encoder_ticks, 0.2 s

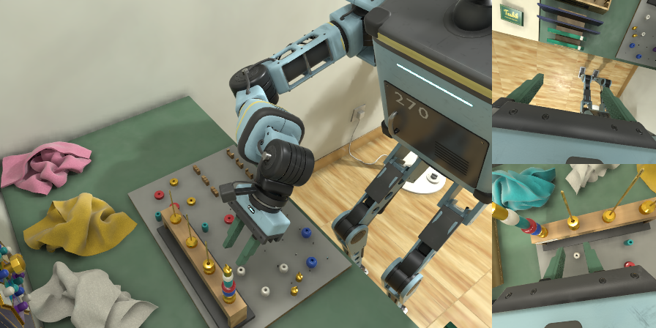R joints 97 12 -71 89 40 -91 -114, 614 -21 105, 52 0 -86, 0 -100 0, 35. L joints 24 128 29 119 134 -89 40, 356 325 352, 0 0 -100, 0 -100 0, 110. Torso joints 399. Base. Camera 821 311 743, -40 -57 -72, -82 57 0
3149,2189,1243,3056,2501,1007,753,35,2316,3505,2374,3399,3572,1035,2499,110,399,0,0,2048

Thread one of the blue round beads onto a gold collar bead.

3125,2175,1224,3133,2481,954,824,35,2316,3505,2374,3399,3572,1035,2499,110,399,0,0,2048
